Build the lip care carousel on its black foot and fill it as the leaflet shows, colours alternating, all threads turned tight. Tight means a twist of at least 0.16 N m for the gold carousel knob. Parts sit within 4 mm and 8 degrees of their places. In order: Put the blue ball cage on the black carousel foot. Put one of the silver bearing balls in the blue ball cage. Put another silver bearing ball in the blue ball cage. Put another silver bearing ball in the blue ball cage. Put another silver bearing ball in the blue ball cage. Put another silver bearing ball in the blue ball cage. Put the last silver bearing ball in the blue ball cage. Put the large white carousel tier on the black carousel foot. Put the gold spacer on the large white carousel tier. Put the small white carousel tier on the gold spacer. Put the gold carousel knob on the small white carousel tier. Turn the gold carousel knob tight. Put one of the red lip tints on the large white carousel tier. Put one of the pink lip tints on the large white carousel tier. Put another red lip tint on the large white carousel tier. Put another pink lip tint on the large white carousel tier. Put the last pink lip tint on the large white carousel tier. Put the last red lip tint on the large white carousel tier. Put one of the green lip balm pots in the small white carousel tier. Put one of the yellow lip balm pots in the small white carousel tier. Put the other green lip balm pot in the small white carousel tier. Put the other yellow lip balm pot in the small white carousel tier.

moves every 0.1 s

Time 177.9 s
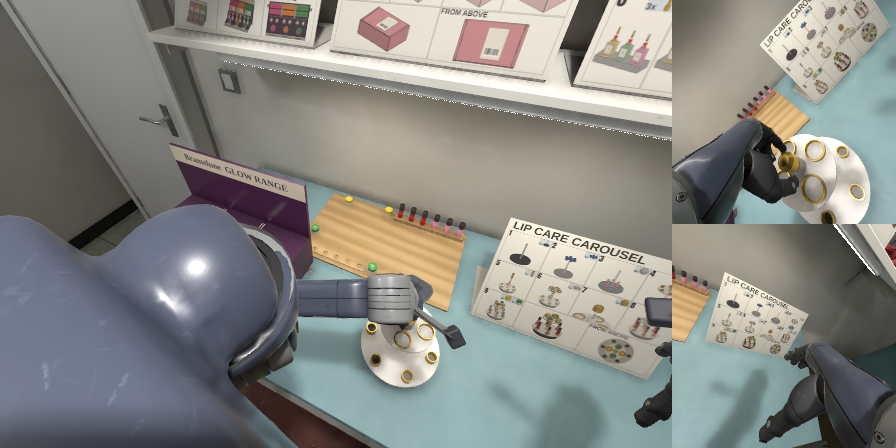C546 R602603277500600500578500563096t515488623i521606624m504606625r487607622l472604602e553619241 L537647323500600500437500423024t514480624i515426625m507456574r490460566l478461560e446618317 E551546

Lt500495500i500505500
hold
Li500505500
Lt500497500i500506500
Lt500497500
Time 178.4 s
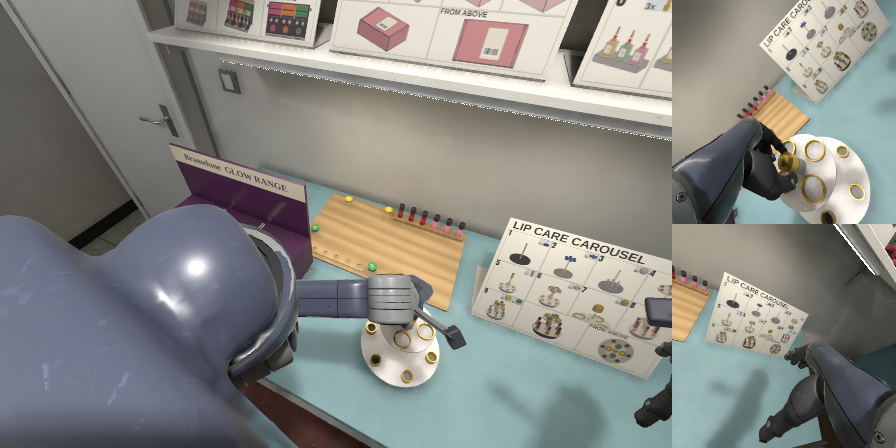C546 R602603277500600500578500563096t515488623i521606624m504606625r487607622l472604602e553619241 L537648323500600500437500423016t515475624i515432626m507456574r490460566l478461560e446618318 E551546

Lt500497500i500503500
Lt500496500i500500499
Lt501497499i501507498
Lt501491498i502513497m500500497r500500498l501500498
Lt502485496i503519495r500500497
L500500499500506500500i503519495m500500497l501499497
L500500498500515500500t502484496m500500497r500500497
L499499498500528501500m500500497r500500497l501500497
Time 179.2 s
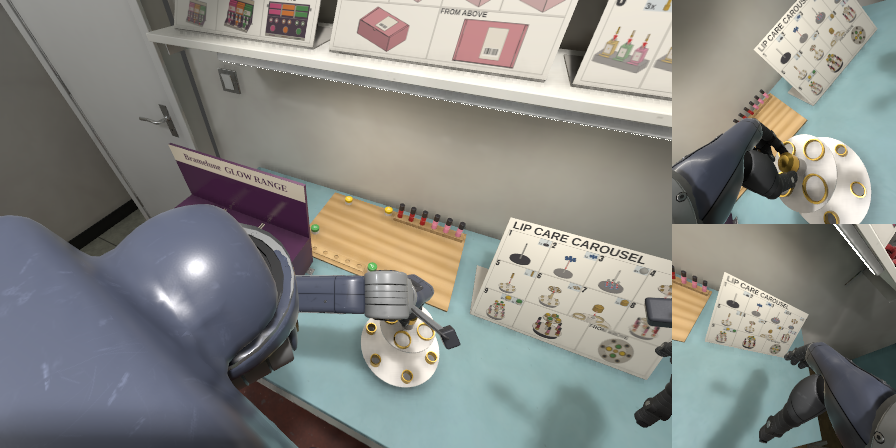C546 R601603277500600500578500563096t515488623i521606624m504606625r487607622l472604602e552619241 L537648323500600500429500430013t515473624i515435625m507456571r490460563l479460557e443615319 E551546

L499500497499543501500m500500497l500500498
L499501497499548500500t501484495m500500497r500500497l500500498
L499500497499546500500m500500497l500500498
L498500497499543500500
L499500498499540500500t501486496i503519494m500500497r500499498l500499498e511457526
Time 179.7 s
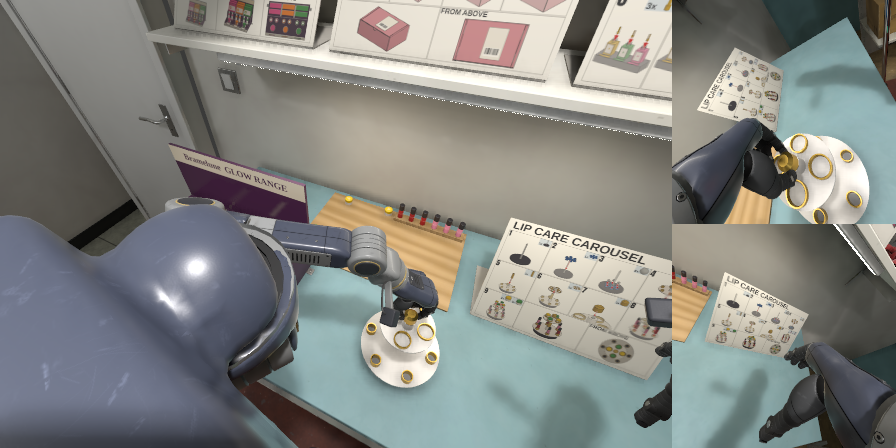C546 R602603277500600500578500563096t515488623i521606624m504606625r487607622l472604602e553619241 L537648323498600500400498497012t515472624i515434626m507456567r490460559l479460554e436587337 E551546

L499500499499538500500
L499500499500540500500
L498500498500544500500m500499498r500499499l500499499
L498500498499548501500
L499500499499551501500e544504514
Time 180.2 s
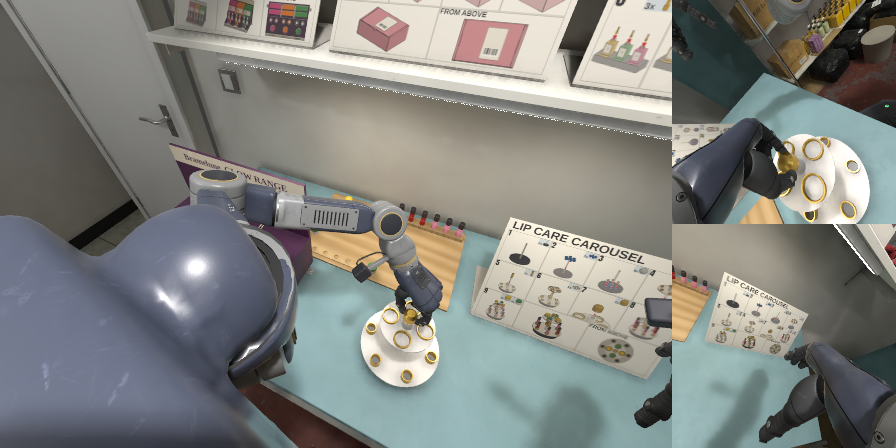C546 R601603277500600500578500563096t515488623i521606624m504606625r487607622l472604602e552619241 L537648323499600501434499575013t515472624i515434626m507455563r490459557l478459552e448583345 E551546

L498500499499553501500r499499499
L498500498500554501500e555494512
L498500498500554501500
L498500499500554501500e556490504
L498500499500553501500
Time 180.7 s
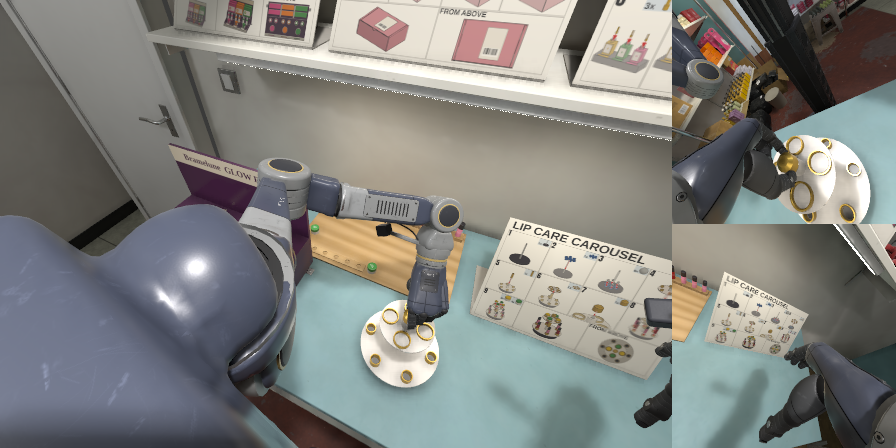C546 R601603277500600500578500563096t515488623i521606624m504606625r487607622l472604602e552619241 L537648323499600500529500596013t514473624i515434625m507455563r490458556l478458551e475580349 E551546

L499501499500553500500e548488497
L499501499500551500500
L499500500500543501500
L499500500500532501500e523492495
L499500500500517500500
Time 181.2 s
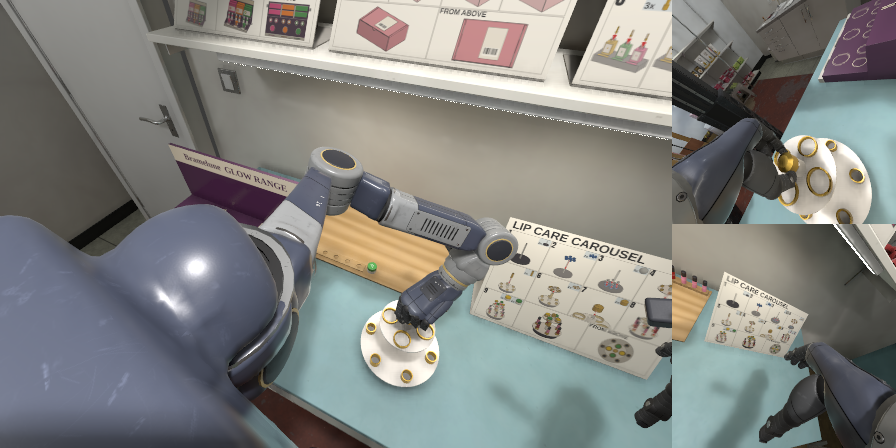C546 R601603277500600500578500563096t515488623i521606624m504606625r487607622l472604602e552619242 L537648323499600500591501541013t514473624i515435625m507455563r490458556l478458551e495574348 E551546

hold
hold
Lt502489498i502512497
L499500500501500500500t500497499i500504499
Lt500501500i500499500
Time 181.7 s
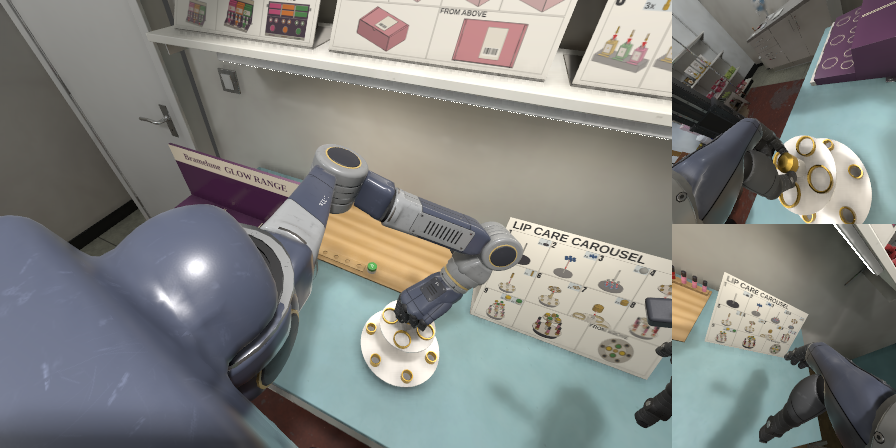C546 R601603277500600500578500563096t515488623i521606624m504606625r487607622l472604602e552619241 L537648323499600500593501536014t514474624i515434626m507455563r490458556l478458551e496574347 E551546

L499501500500497499500t500502500i500498500
L499501499500490499500t500503500i500497500
L500500499500480500500t500504500i500495500m500500501
L500499499500466500500t501506500i500494500m500501505r500501504l501502503e480507504
L499499498501454499500t501503500m499501506l500501503
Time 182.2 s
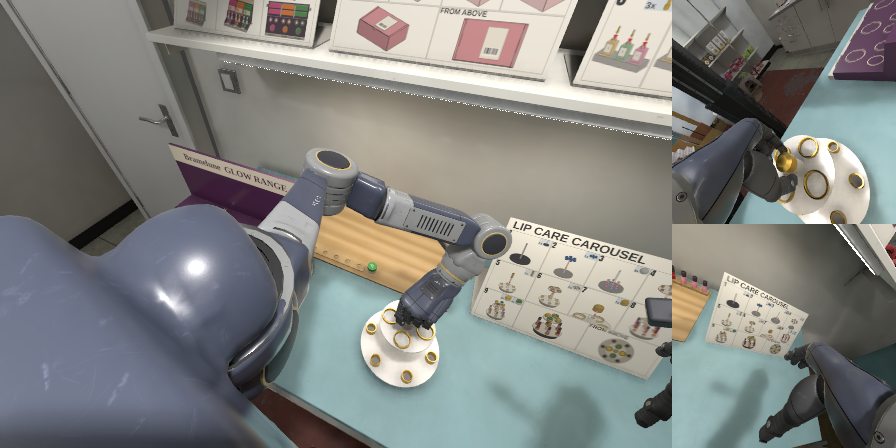C546 R601603277500600500578500563096t515488623i521606624m504606625r487607622l472604602e552619241 L537648323499600501578501563022t514479624i515428626m507455564r490458557l478459552e490576348 E551546

L499499498501449499500m499500506r500501507l501502506e459510505
L499499499500448499500m499500506
L499499499500448499500m500501505r500501505l501501504e451510499
L499500499500448500500m500500502r500500502
L500500498500448500500m500500502r500500502e449507492
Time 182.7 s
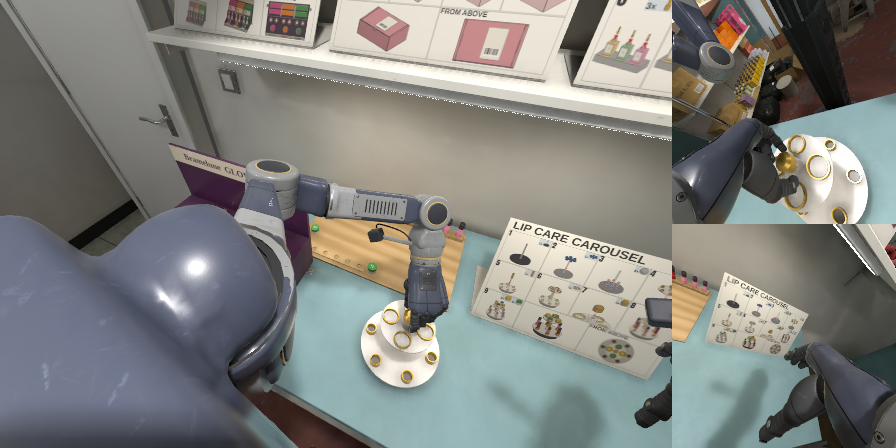C546 R601603277500600500578500563096t515488623i521606624m504606625r487607622l472604602e552619241 L537648323499600501490499600024t515480624i515426626m506457573r490460565l479461559e465582348 E551546

L500499498501448499500l500500501
L499499499501448499500e452501486
L499499498501449499500m500500501
L499499498501453500500
R500500498 L500500498500458500500e476506486
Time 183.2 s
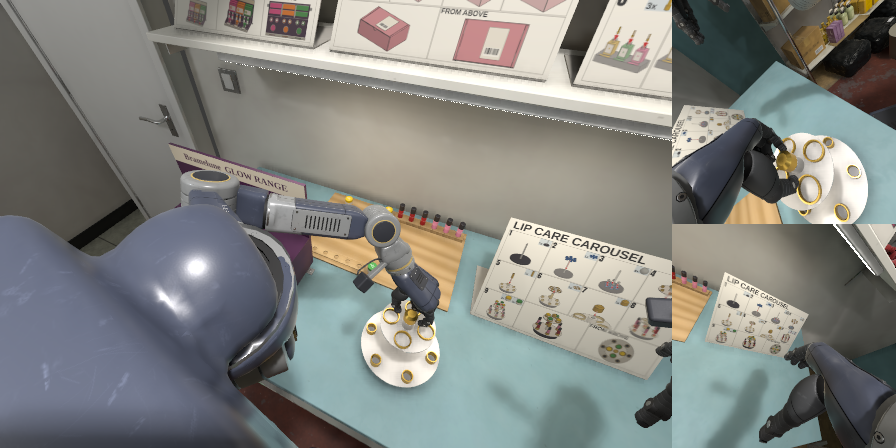C546 R602603277500600500578500563096t515488623i521606624m504606625r487607622l472604602e553619241 L537648323498600501413498549024t515480624i515426626m506457574r490459566l479461560e441581342 E551546

L500500497500460499500e479532475
L500499497501460499500e484544470
L500499499501459500500
L500500499501457501500
L500500499501453501500
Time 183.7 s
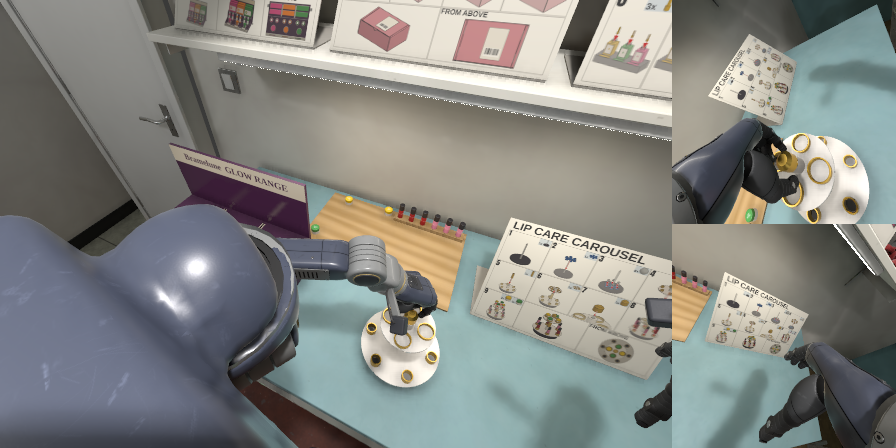C546 R602603277500600500578500563096t515488623i521606624m504606625r487607622l472604602e553619241 L537648323499600500404499473024t515480624i515426626m506457574r490459566l479461560e435603327 E551546

L500499500501455500500
L499500499501463500500
L499501498501477501500
L499501498501491502500
L498501499
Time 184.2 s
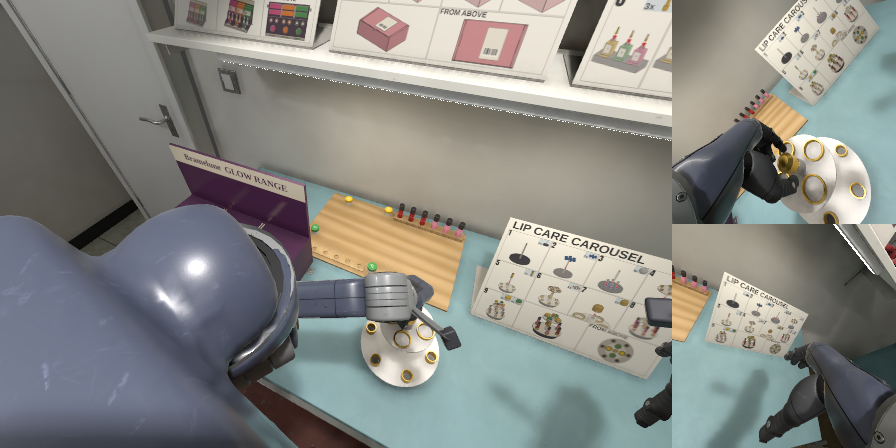C546 R601603277500600500578500563096t515488623i521606624m504606625r487607622l472604602e552619241 L537648323500600501433500426024t515480624i515426626m506457574r490459566l479461560e445619315 E551546

L498501499500500501500
Lt500499501i500502500
Lt500496501i500506500
Lt500496500
Lt500494500i500506500
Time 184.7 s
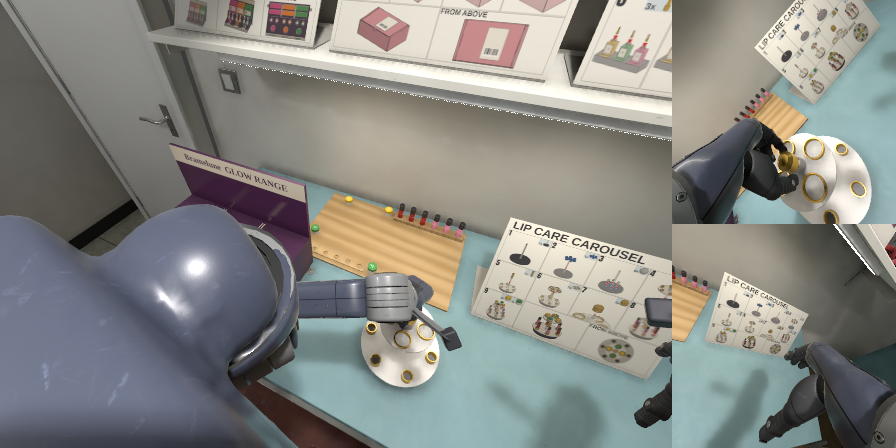C546 R602603277500600500578500563096t515488623i521606624m504606625r487607622l472604602e553619241 L537648323499600500433500426019t515477625i515430626m506457574r490459566l479461560e445619315 E551546

Lt500494500i500506500
Li500506500
Lt500499499i500503499
Lt501492498i501509498m500500499r500500499l500500499
Lt501486496i502515495m500500497r500500497l501500497
Lt502482495i503518494
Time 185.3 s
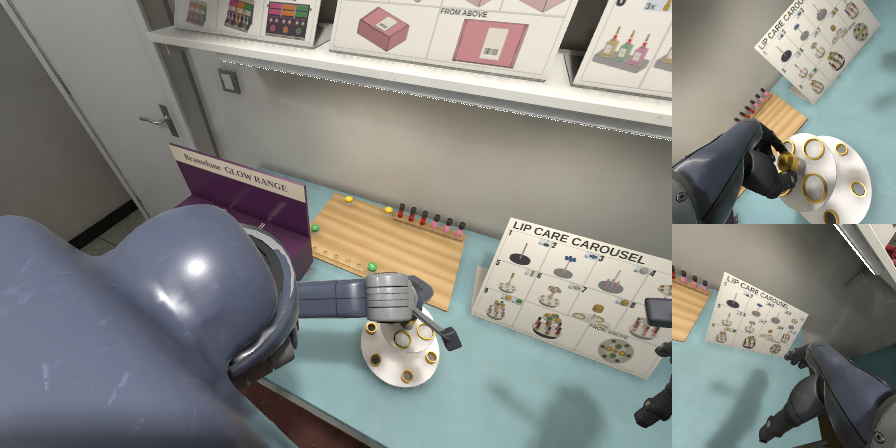C546 R601603277500600500578500563096t515488623i521606624m504606625r487607622l472604602e552619241 L537648323499600500433500426014t515474624i515433626m506456574r490459566l478461559e445619315 E551546

Lm500500497r500500497l501499497
L500499498500506500500t501482495i503518495m500500497r500500497l501499497
L500499498500515500500m500500497
L500499498500530500500m500500497r500500497l500500498
L499500498499544500500i502518494m500500497r500499497l500500498
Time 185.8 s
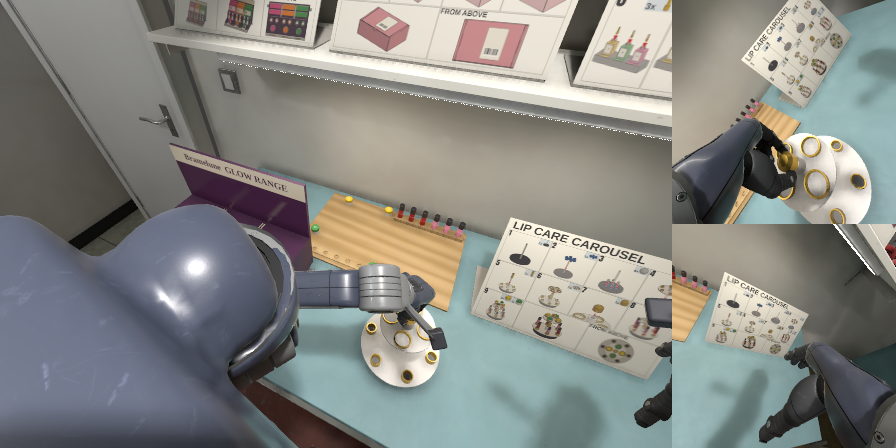C546 R601603277500600500578500563096t515488623i521606624m504606625r487607622l472604602e552619241 L537648323499600501421499438012t514473624i516434626m506456569r490460561l479460555e439613320 E551546

L499500498499547500500
L499500498499545500500t502484495m500500497r500499497l500499498
L499499498499543500500
L499499498499541499500e511462525
L499499498499540499500t502485496m500499498r500499499l500499499
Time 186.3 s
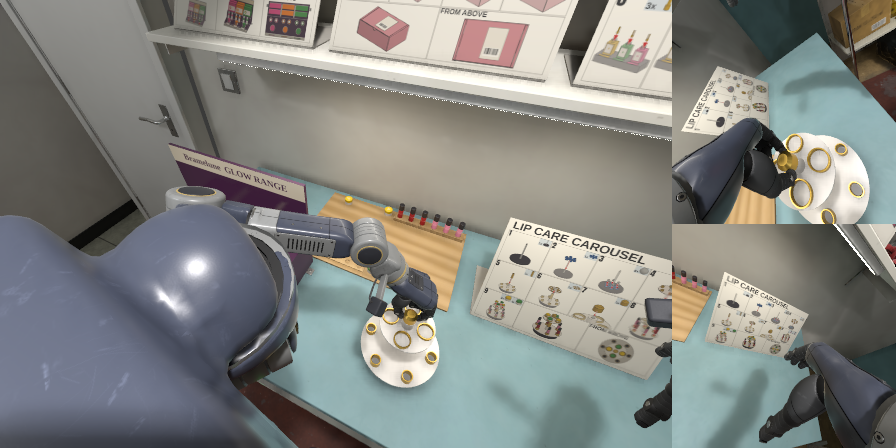C546 R601603277500600500578500563096t515488623i521606624m504606625r487607622l472604602e552619241 L537648323499600501403499526012t515472624i515433626m506456564r490459557l478459552e436585338 E551546

L499499498500542500500
L499499498500547500500
L499499498499551500500
L498499498499552501500e549499516
L498499498500553501500
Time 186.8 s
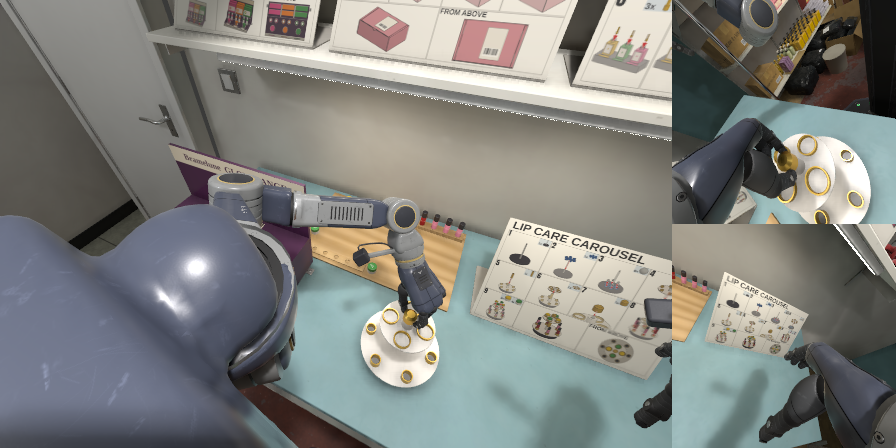C546 R601603277500600500578500563096t515488623i521606624m504606625r487607622l472604602e552619241 L537648323500600500459500591013t515472624i515433626m506455563r490458556l478458551e454584346 E551546

L498499498500553501500e555492511
L498499498500552501500
L498499498500552500500e553489503
L498499499500553500500
L498499499500553501500e548488496
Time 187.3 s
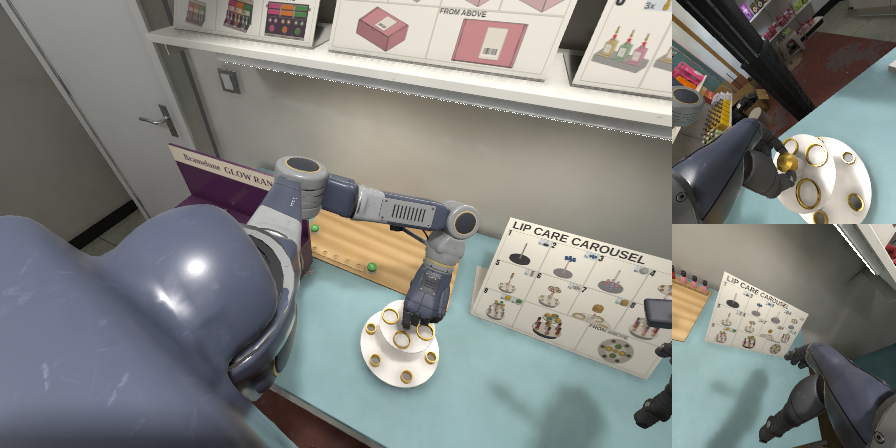C546 R601603277500600500578500563096t515488623i521606624m504606625r487607622l472604602e552619241 L537648323500600499555500583013t514473624i515434625m506455563r490458556l478458551e482580349 E551546

L498499499501547501500
L498499499501538500500e529490495
L498499499500526500500
L498499500500512500500t502483495r500499499
hold
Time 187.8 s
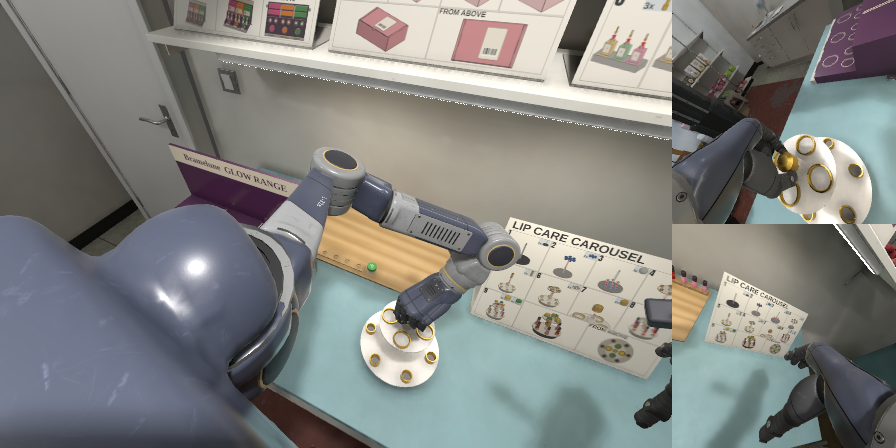C546 R601603277500600500578500563096t515488623i521606624m504606625r487607622l472604602e552619241 L537648323500600500593500536013t515473624i515434625m506455563r490458556l478458551e494575347 E551546

hold
Lt500486496i502513496
Lt500495499i501505499
Lt500501500i500499500
L499498499t500502500i500498500
L499493499500499500500t501503500i500497500
L499488499500498500500t501504500i500496500e501487502
